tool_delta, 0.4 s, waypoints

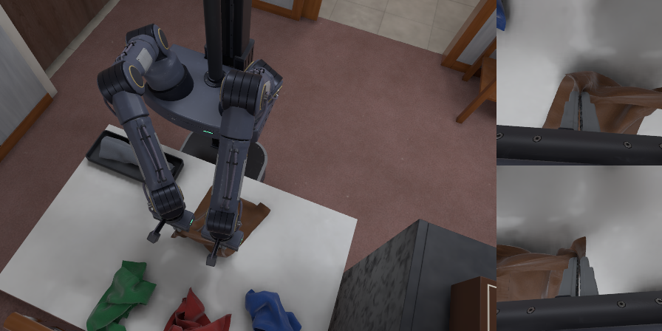R -169 1064 348, 0 100 0, -93 0 37, 3. L -28 1063 294, 0 100 0, -93 0 37, 3. Base. Camera 1940, 4 88 47, 100 -5 0

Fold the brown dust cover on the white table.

R500500499500500500497 L501501500500500500498 B500500500
